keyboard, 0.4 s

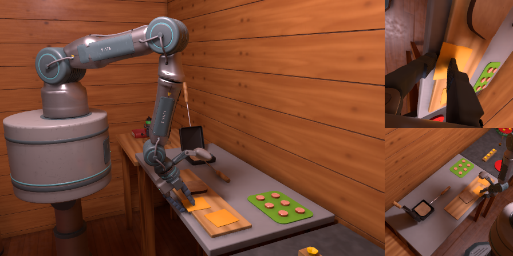R -10 541 1028, 48 85 20, 79 -52 31, 28. Base. Camera 568, 0 24 97, 100 0 0

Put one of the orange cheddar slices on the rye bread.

> a1 r1 x28
